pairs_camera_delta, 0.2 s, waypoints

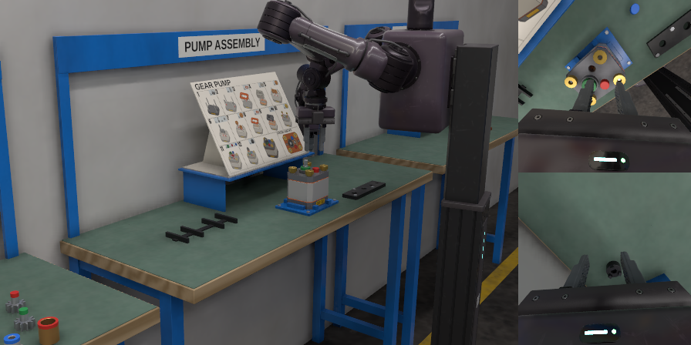R 172 -75 2329, -1 97 25, 40 23 -88, 49. L 166 -78 1912, -1 97 25, 99 -2 13, 33. Base. Camera 1444, 1 -97 -26

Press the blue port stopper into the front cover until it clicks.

R: position x=+1 y=-1 z=-1 rotation rx=+0.0 ry=+0.0 rz=+0.1 | L: position x=+13 y=-8 z=+46 rotation rx=+0.4 ry=+0.1 rz=-0.1 | base forward=+0 left=+0 turn_left=+0.0
